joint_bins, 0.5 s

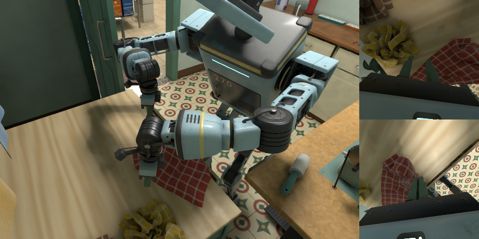R joints 101 45 -70 123 84 -102 123, 419 -181 325, 1 1 -100, -73 -68 -1, 2. L joints 124 10 -104 65 100 -76 7, 618 45 314, 6 -6 -100, -72 -69 0, 33. Torso joints 390. Base. Camera 875 403 974, -54 -50 -68, -70 71 4

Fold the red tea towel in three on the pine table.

144 133 120 127 139 132 123 0 123 119 129 119 127 131 113 76 127 128 128 128
